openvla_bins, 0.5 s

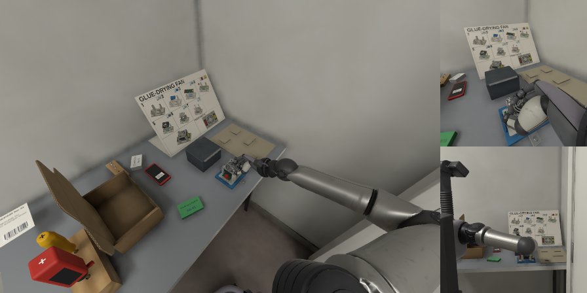R 46 87 634, -80 50 34, -8 -66 75, 0, tips 15 30 90, 16 46 91, 6 37 56, -8 35 50. Base. Head -27 44. Camera 595, 0 -72 -70

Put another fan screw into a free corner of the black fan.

141 121 135 125 106 156 1 128 128 128 128 128 128 128 128 128 128 128 128 128 128 128 128 128
